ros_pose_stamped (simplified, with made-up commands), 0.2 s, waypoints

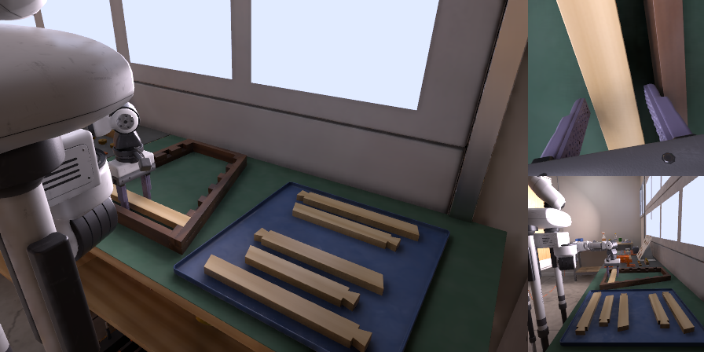R 510 186 33, 0 0 -100, -100 5 0, 58. Base. Camera -41 -530 525, 77 46 -44, 52 -85 2
pose: {position: {x: 0.5100, y: 0.1860, z: 0.0329}, orientation: {x: -0.690, y: 0.724, z: 0.000, w: 0.002}}
gripper: {position: 0.0585}
base: {forward: 0.0000, left: 0.0000, turn_left: 0.000}

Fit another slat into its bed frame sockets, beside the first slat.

pose: {position: {x: 0.5106, y: 0.1785, z: 0.0617}, orientation: {x: -0.690, y: 0.724, z: 0.000, w: 0.002}}
